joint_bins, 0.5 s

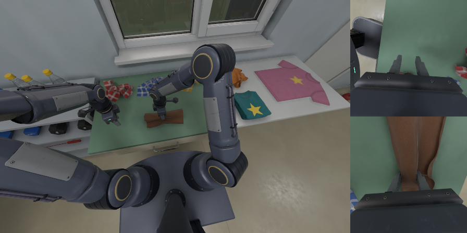R joints -28 51 0 99 -27 43 -41, 433 1 777, 0 -1 -100, -100 0 0, 40. L joints -7 15 -9 117 -23 50 -61, 382 244 872, 0 0 -100, 97 26 0, 36. Torso joints 435. Base. Head -10 60. Camera 38 -11 1432, 49 -9 -87, -18 -98 0

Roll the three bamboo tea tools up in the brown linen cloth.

128 128 128 128 128 128 128 93 128 128 128 128 128 128 128 83 128 128 128 128 128 128
